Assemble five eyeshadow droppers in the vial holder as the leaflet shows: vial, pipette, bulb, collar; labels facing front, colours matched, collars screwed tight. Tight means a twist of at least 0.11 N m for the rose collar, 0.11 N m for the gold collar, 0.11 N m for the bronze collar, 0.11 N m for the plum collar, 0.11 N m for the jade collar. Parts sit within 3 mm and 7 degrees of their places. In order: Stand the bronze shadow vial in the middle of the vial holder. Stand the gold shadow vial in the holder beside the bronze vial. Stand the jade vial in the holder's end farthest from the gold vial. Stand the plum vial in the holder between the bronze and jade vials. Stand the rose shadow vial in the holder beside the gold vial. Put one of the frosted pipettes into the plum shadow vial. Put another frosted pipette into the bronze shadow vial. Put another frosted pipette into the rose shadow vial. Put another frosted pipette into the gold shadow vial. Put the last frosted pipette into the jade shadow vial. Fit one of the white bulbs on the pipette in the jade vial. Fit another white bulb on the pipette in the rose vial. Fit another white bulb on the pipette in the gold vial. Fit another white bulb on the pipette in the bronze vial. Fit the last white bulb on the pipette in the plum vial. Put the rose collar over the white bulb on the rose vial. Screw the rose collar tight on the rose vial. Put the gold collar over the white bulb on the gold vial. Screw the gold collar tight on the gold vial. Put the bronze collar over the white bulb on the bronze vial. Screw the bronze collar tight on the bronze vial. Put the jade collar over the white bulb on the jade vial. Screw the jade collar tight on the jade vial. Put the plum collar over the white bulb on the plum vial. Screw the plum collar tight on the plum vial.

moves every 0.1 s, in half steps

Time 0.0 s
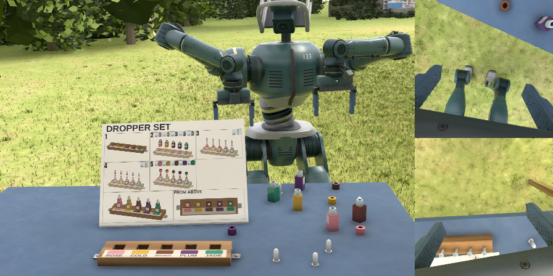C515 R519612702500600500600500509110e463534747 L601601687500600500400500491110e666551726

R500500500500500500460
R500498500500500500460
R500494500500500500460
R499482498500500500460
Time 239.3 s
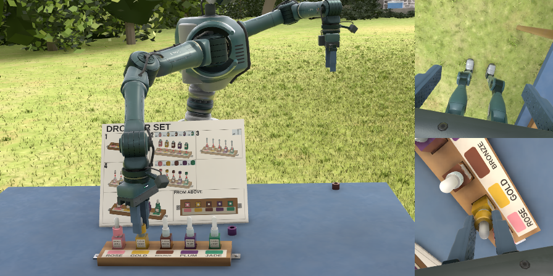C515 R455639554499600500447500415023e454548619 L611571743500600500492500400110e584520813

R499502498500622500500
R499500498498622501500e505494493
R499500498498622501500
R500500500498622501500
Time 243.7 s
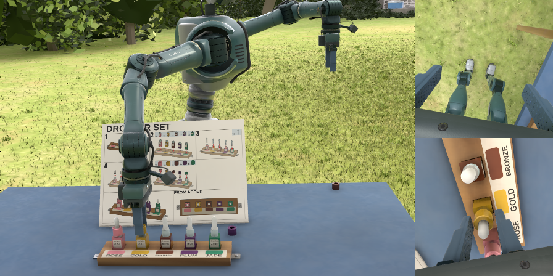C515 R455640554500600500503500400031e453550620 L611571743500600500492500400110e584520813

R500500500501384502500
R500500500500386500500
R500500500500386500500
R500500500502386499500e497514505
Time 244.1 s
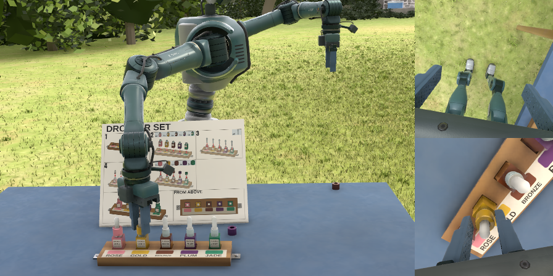C515 R455640554499600500576501435031e453551621 L611571743500600500492500400110e584520813

R500500500502392499483
R500502500500432500500
hold
R500500500500496500500
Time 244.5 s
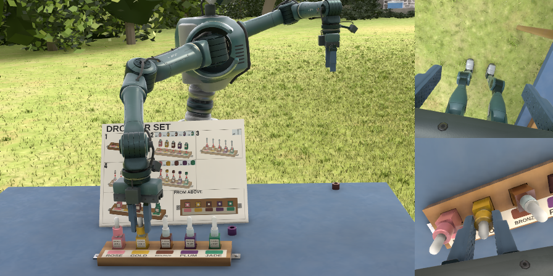C515 R455640554499600500598501480023e452553621 L611571743500600500492500400110e584520813

hold
hold
R500500500500550500500
R500500500500600500500
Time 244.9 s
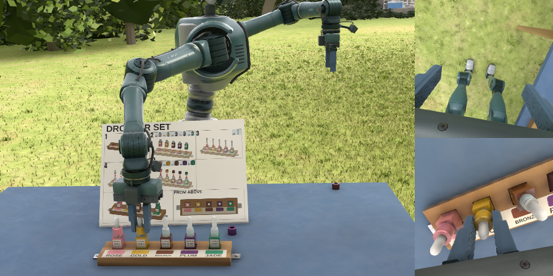C515 R455640554500600500595500469023e452553621 L611571743500600500492500400110e584520813

R500500500500622500500
R500500500500624500500e502496499
R500500500500622500500
R500500500500622500500
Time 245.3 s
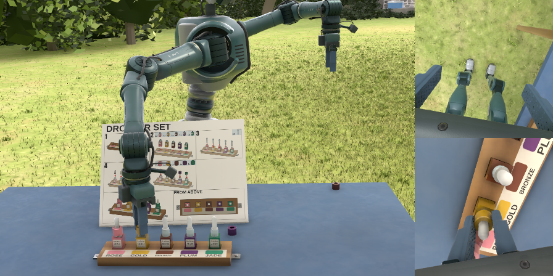C515 R455640554500600500536500407023e453551621 L611571743500600500492500400110e584520813

R500500500498624501500
R499500498498624501500
R499500498500624500500
R499500498500624500500e505494496
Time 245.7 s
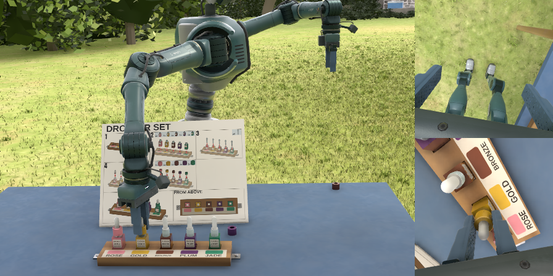C515 R455640554500600501450500413023e454549619 L611571743500600500492500400110e584520813

R499500498498624501500
R499500498498624501500
R499500498498624501500
R500500500500624500500
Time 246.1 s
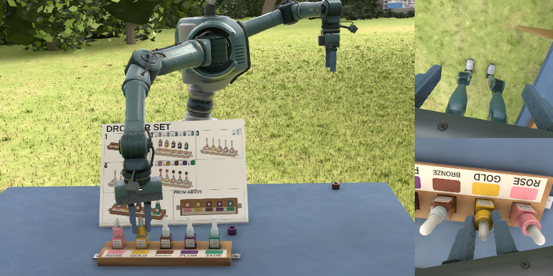C515 R455640554500600500401500485023e455547618 L611571743500600500492500400110e584520813

R500500500500622500500
R500500500501624502500e511492491
R500500500501624502500
R500500500498624501500
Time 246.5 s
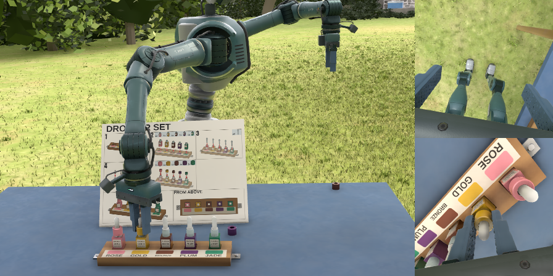C515 R456640554500600501419499559023e457544616 L611571743500600500492500400110e584520813

R499500498498622501500
R499500498500622500500
R499500498500624500500
R500500500500624500500e512490493
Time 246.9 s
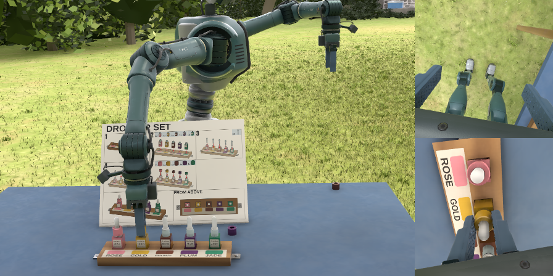C515 R455641554500600500506500600023e461541614 L611571743500600500492500400110e584520813

R500500500500624500500
R500500500500624500500
R502500499500622500500
R502500499500614500510
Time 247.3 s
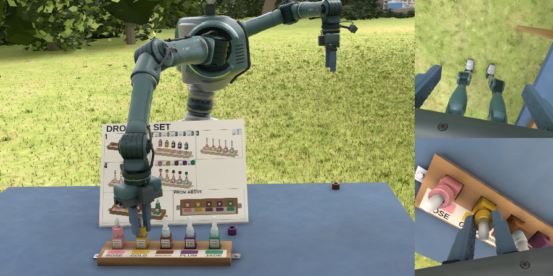C515 R455641554500600501581500558023e464539612 L611571743500600500492500400110e584520813

R502500499500574500508
hold
hold
R498500501500500500500
hold
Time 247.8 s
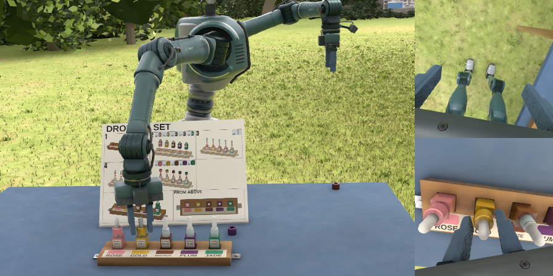C515 R455641554499600500596500528031e466538611 L611571743500600500492500400110e584520813

R500500500
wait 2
R500500500500452500500
R500500500500404500500e480506514
R498500501500382500500
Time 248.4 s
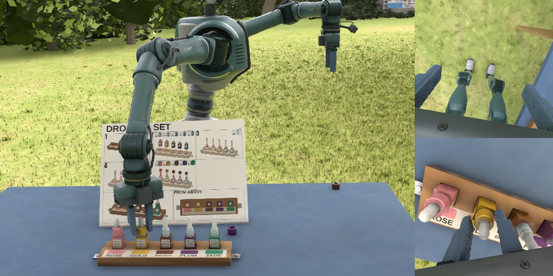C515 R455641554499600500581500558031e464539612 L611571743500600500492500400110e584520813

R500500500500382500500
R500500500500380500500
R500500500500380500500
R500500500500380500500e481514511
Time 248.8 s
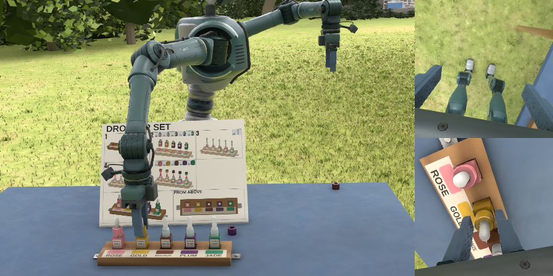C515 R455641554500600501520500598031e461541614 L611571743500600500492500400110e584520813

R500500500500380500500
R498500501500382500500
R500500500498382501500
R500500500498380501500
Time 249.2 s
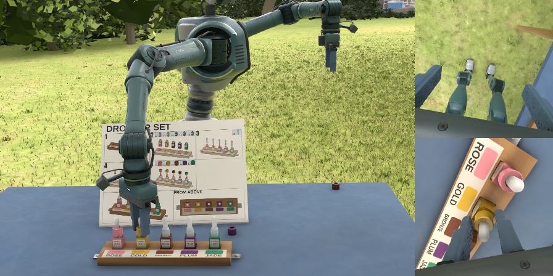C515 R455641554500600500430499572031e458544616 L611571743500600500492500400110e584520813

R500500500500380500500
R500500500501382502500e488518510
R498500501501388502483
R500500500500428500500
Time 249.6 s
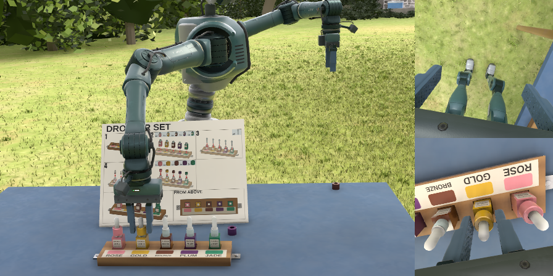C515 R455640554499600500400499496030e455547618 L611571743500600500492500400110e584520813

hold
R500500500500496500500
hold
hold
R500500500500548500500
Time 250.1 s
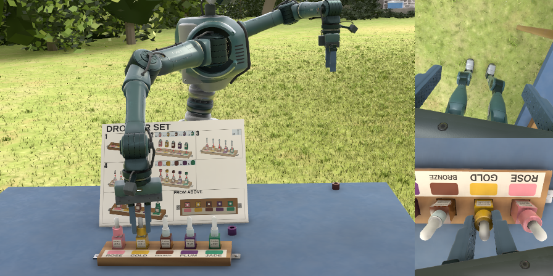C515 R455640554499600500401499483023e455547618 L611571743500600500492500400110e584520813

R500502500500596500500
R500502500500618500500
R500502500500618500500
R499502498500620500500
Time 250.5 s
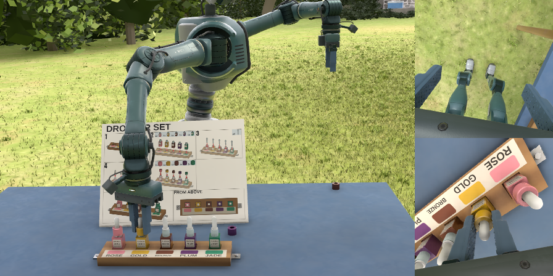C515 R455641554499600501417499555023e457545616 L611571743500600500492500400110e584520813

R499502498498620501500e507490496
R500500500498618501500
R500500500498618501500
R499500498500618500500
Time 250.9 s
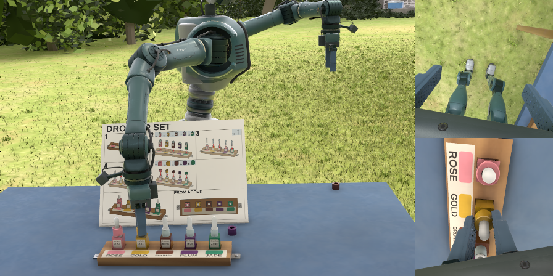C515 R455641554499600500487500599023e459542615 L611571743500600500492500400110e584520813

R500500497500616500500
R500500497500602500500
R500500500498584501500
R499500498498562501500
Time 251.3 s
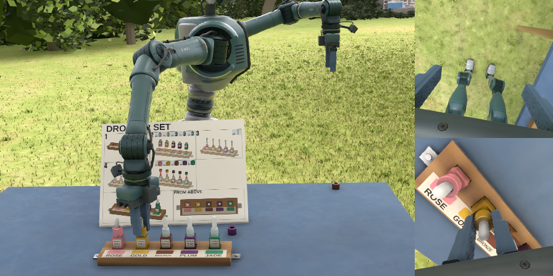C515 R455641554499600501557500582023e463540613 L611571743500600500492500400110e584520813

R499500498498546501500
R500500497500528500500
hold
hold
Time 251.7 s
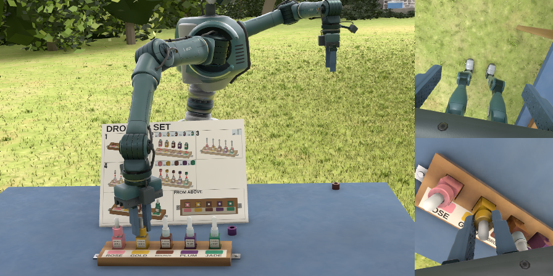C515 R455641554499600501573500568023e464540612 L611571743500600500492500400110e584520813

R500500500497502500513
hold
R500502500500500500500
hold
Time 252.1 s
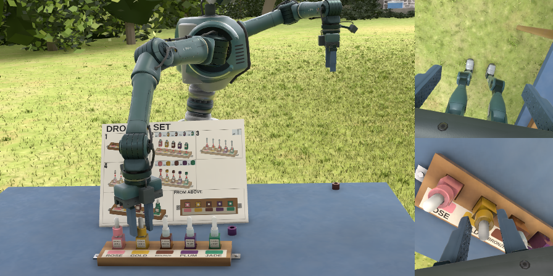C515 R455641554499600500574501567036e464539612 L611571743500600500492500400110e584520813

R500496500500500500506
R500476500500500500500
R500452500e491464508
R503428503500494500500e486444514
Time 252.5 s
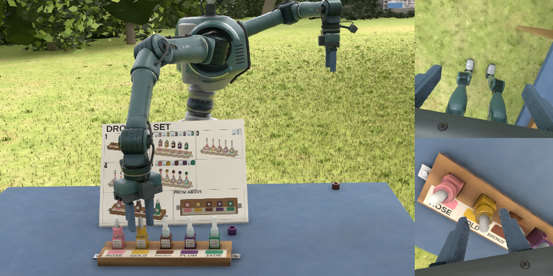C515 R455636554499600500574500567042e463535613 L611571743500600500492500400110e584520813

R508416506500488500500e484434521
R520424515500482500500e490432522
R536442524500474500500
R558462538502462499500
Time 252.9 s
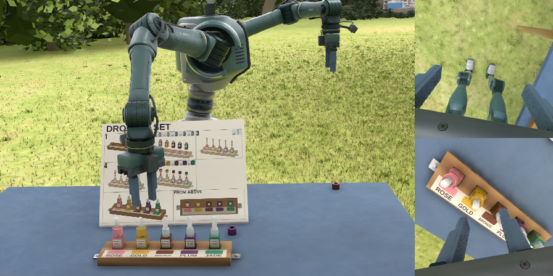C515 R458622556499600500567501574042e461521617 L611571743500600500492500400110e584520813

R577476551502452499500
R586490559500442500500
R587500563500434500500e504466515
R586508561500428500500e502482509
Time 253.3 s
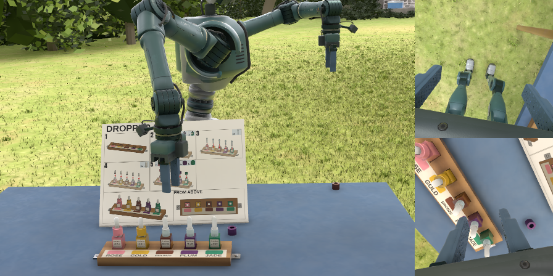C515 R476618568499600500529501596042e462511621 L611571743500600500492500400110e584520813

R584510557502424499500
R580510555502422499500
R578512555500422500500
R575512555500422500500e516496491
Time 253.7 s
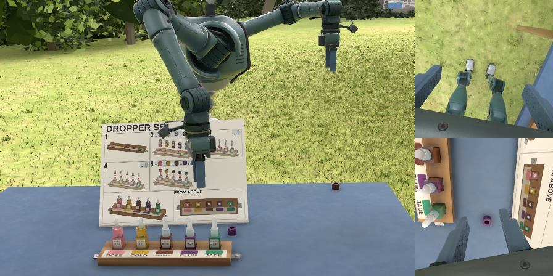C515 R493620580499600499473501596042e465508621 L611571743500600500492500400110e584520813

R575512552500420500500e514506488
R572512549500420500500e514510486
R570512549501420502500e520510483
R570510549501420502500e520516480
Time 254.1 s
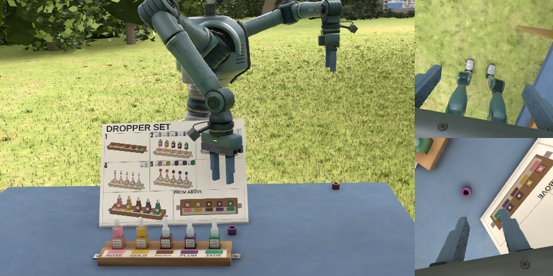C515 R509622590500600499424500566042e468510618 L611571743500600500492500400110e584520813

R568510550500420500500e520518480
R567510548502420499500
R565512547500418500500
R567512546500418500500
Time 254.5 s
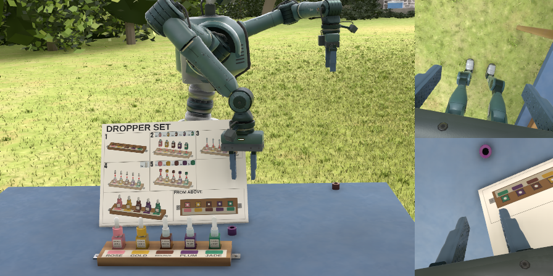C515 R523624600500600500401500512042e474514613 L611571743500600500492500400110e584520813

R568512547500420500500
R565512547500420500500
R565512550500418500500
R568512550500418500500
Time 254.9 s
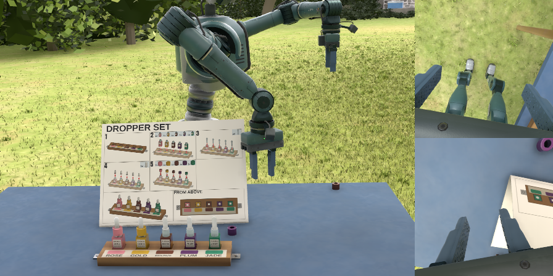C515 R537627610500600500411500454042e482521608 L611571743500600500492500400110e584520813

R568512550500420500500
R568512550500420500500
R568512553500420500500
R569512554500420500500
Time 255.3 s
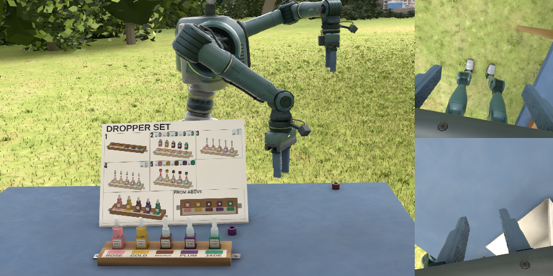C515 R551629621500600500452500412042e492532603 L611571743500600500492500400110e584520813

R569514554500420500500
R572514555500420500500
R574514558500422500500
R576514562500424500500
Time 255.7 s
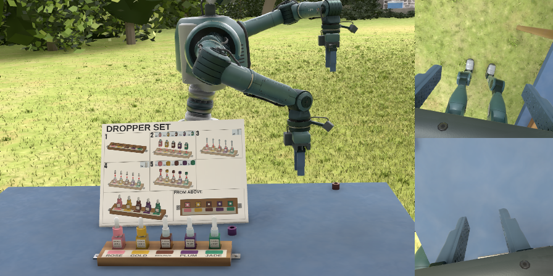C515 R564632631500600500501500400042e504548602 L611571743500600500492500400110e584520813

R578516565500424500500e578572515
R582518567500426500500
R583520568500430500500
R580530571500436500500
